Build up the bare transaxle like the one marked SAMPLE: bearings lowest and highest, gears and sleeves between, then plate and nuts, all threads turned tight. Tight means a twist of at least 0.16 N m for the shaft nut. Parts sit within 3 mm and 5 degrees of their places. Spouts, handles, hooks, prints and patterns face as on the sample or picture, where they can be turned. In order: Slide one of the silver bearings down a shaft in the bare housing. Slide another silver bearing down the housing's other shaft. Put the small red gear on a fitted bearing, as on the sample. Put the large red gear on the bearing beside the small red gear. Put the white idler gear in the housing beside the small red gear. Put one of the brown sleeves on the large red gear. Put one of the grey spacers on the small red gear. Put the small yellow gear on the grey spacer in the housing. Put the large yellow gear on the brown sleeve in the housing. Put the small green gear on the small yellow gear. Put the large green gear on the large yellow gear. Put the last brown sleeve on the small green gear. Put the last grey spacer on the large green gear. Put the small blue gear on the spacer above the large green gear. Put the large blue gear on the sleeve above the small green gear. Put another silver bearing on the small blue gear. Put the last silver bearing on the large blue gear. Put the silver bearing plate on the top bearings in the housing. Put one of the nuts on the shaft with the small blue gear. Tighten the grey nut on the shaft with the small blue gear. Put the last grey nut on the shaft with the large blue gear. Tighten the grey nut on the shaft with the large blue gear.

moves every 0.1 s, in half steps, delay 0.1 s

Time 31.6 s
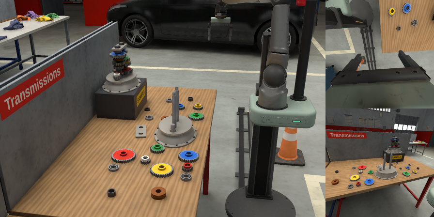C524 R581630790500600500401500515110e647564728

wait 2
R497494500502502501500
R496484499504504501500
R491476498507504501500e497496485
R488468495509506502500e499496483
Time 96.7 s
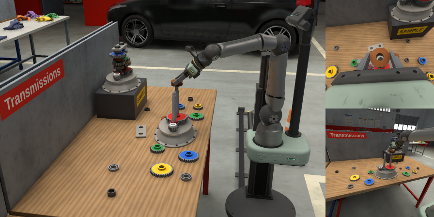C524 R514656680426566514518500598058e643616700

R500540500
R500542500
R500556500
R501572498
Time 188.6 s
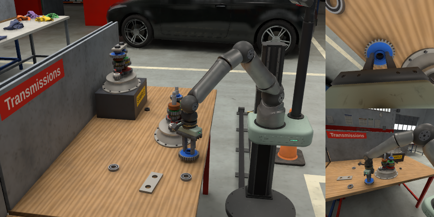C524 R527714612500600500425500566032e591613661

R482396543
R483404551
R481408553
R481406553
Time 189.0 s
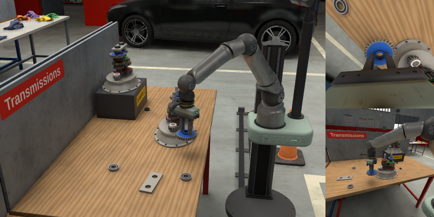C524 R524693621500600500425500566032e595606669

R481404550
R482406548
R482406548
R483406551
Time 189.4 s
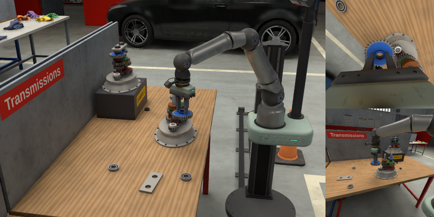C524 R520673632500600500425500566032e598602676

R481416562
R477430573
R477452585e496494536
R480476588
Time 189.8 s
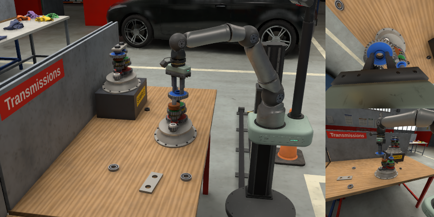C524 R516655646500600500425500566032e599600681

R486500569
R492516540
R497514516
hold
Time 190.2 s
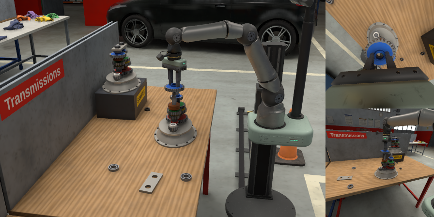C524 R512654660500600500425500566032e599599687

hold
hold
R500512500
R500528500
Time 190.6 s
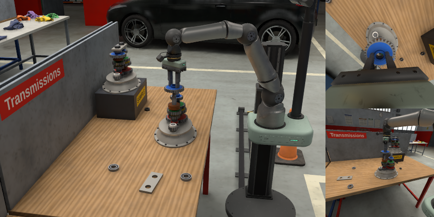C524 R512655661500600500425500566032e599599687

R500536500
R500536500
R500544500
R500552500
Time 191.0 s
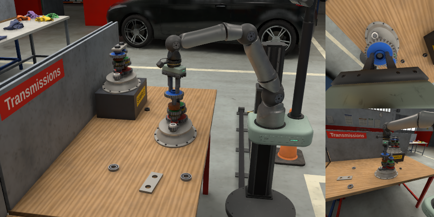C524 R512663661500600500425500566032e599599687

R500542500
R500530500500500500510
R500514500
hold
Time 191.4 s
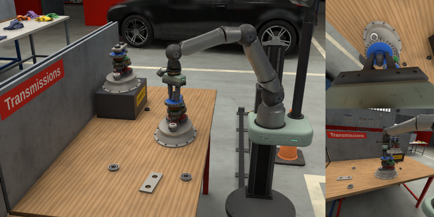C524 R512673661500600500425500566037e598600686

hold
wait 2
R500476500
R497448497499500502500
R486436483496502505500
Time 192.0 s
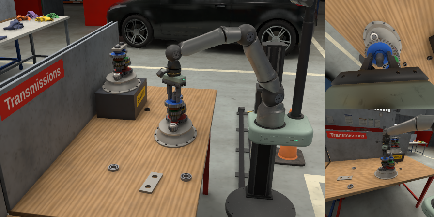C524 R512672661500600500425500566042e598600686

R469442466491504508519
R450484444487506512500
R438526431483508517500
R433548422480510520500
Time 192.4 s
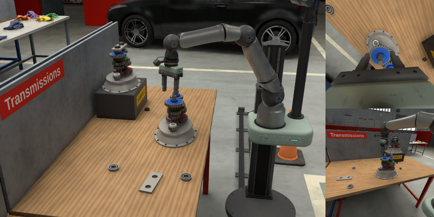C524 R505661654494600494427499569061e595602685

R432550423480510520500
R432550423480510520500
R430552425482510521500
R432550426480510523500
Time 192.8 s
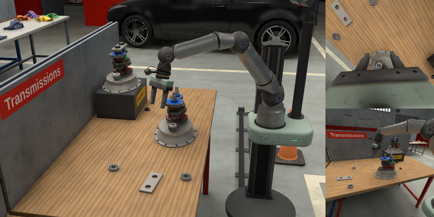C524 R490672637479596481433500574061e587608680

R430550425480510523500
R431550427483510523500
R433552427483510523500
R433552427483510523500
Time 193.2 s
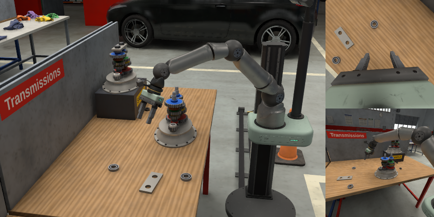C524 R475683620462588471439500579061e579617673

R432552429485510524500
R433550427484510525500
R432550429484510525500
R434554433485508524500
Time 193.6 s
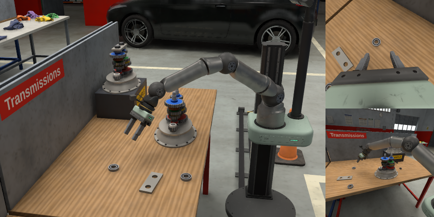C524 R460694604446576464445500583061e572630664

R440560438487508521500
R455558454491506516500
R472552474495504509500
R485530490
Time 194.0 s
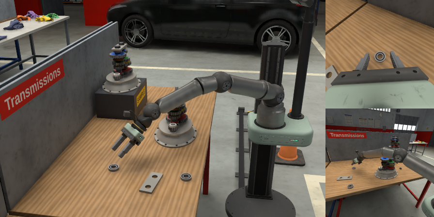C524 R448706591433564461450500586061e565650655

R495512496
R500502500
hold
hold
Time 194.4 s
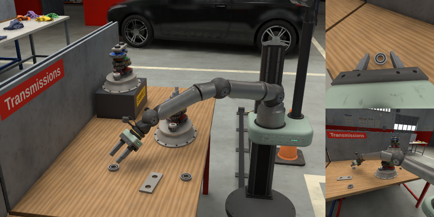C524 R446710590432562461450500587061e564655654

hold
R494514498
R491528495
R491538495
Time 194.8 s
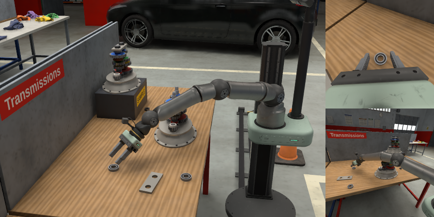C524 R445713589432563461450500587061e564657654

R493534496
R494528498
R498522499
hold
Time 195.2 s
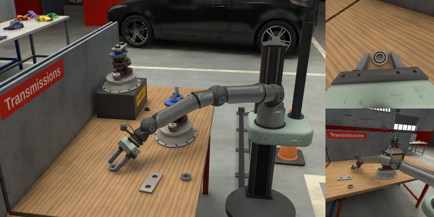C524 R444719589432562461450500587061e562664654

R500504500
hold
R500500500500500500460
R500500500500500500460
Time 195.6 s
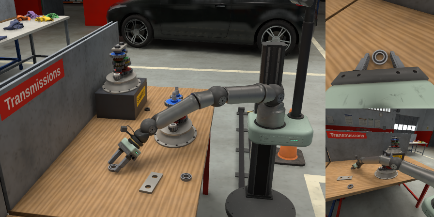C524 R444720589432562461450500587060e562665654

R500500500500500500460
R500500500500500500490
R500486500500500500490
R503462503500498500490
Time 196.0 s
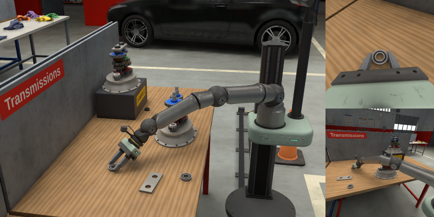C524 R444720589432563461450500587046e562665654

R510436516500496500500
R518420537501492498500
R530416554503490497500
R535424564503488497500
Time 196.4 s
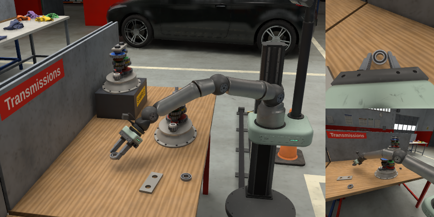C524 R447706594434563459447500585046e563652658

R536430568502486494500
R540430571502484494500
R541430572504484495500
R538432572504484495500
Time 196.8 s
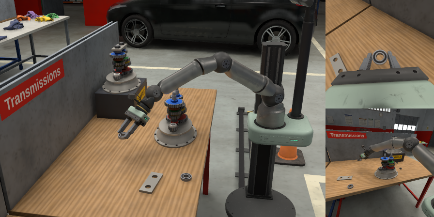C524 R455690609441566453438500578046e568630674

R538434572504484495500
R541434575501484496500
R547438574501484496500
R548442576503486497500
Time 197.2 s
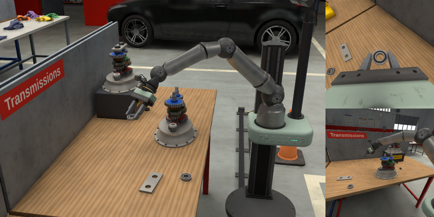C524 R465675626448568448429500571046e574616690

R554448575501486498500
R560454575500486500500
R564458576498488499500
R568464574497488500500
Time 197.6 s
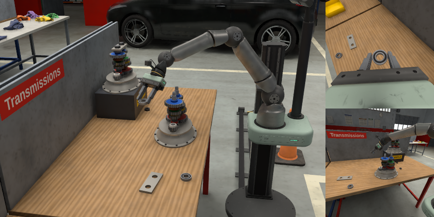C524 R477664642454569444422499563046e586606704

R570468575496488502500
R572472575496488502500
R575476572496490502500
R575478572496490502500
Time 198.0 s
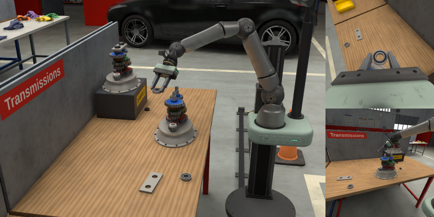C524 R493657658458567439417499556046e601597714

R575482572495490503500
R575488572493490502500
R564498560493492502500
R544512543
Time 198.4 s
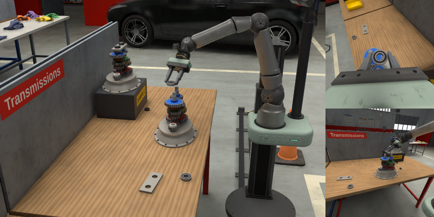C524 R510654674461563433413499550046e618591714

R525514524497498500500
R508506509e502500510
hold
hold
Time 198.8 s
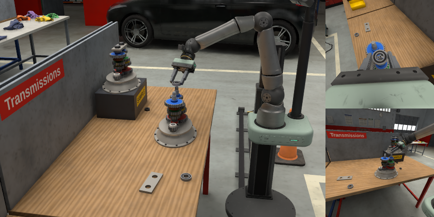C524 R515657678462562432413500549046e623590714

hold
R500514500
R500528500
R500530500
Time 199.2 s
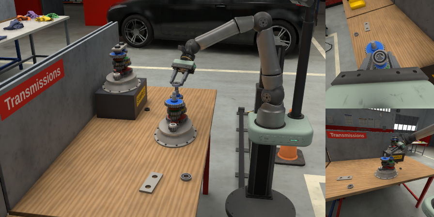C524 R515659678462562432413500549046e622590715

R502528501
R500524500
R500518500500500500510
R500512500500500500508
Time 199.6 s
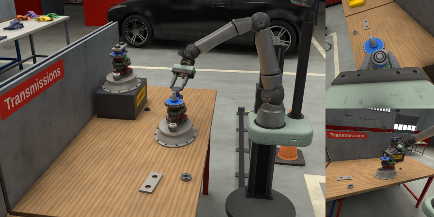C524 R514664678462562432413500549049e620591717

R500502500
R500486500504500498500
R500474500508500497500
R501482498516498490500
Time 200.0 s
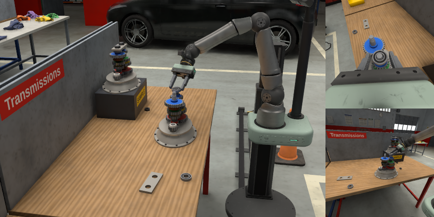C524 R515663678462564433413500549054e620591716

R500496500524500484500
R500504500530500483500
R502504501530500483500
R500502503530500483500
